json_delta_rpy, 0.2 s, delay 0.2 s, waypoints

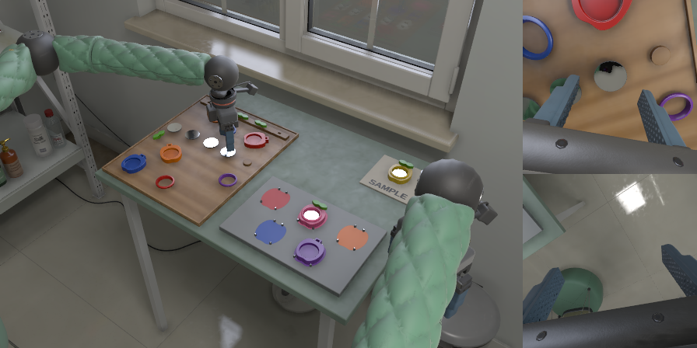R 774 -525 269, 0 0 -100, 0 -100 0, 110. L 848 207 65, 0 0 -100, -31 -95 0, 67. Camera 274 -821 995, 41 62 -67, 82 -57 -2

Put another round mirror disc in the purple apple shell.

{"right": {"position": {"x": 0.1, "y": 0.2, "z": 0.0}, "rotation": {"roll": -0.1, "pitch": 0.0, "yaw": -0.8}}, "left": {"position": {"x": 0.7, "y": -0.4, "z": -28.3}, "grip": 0.53}}
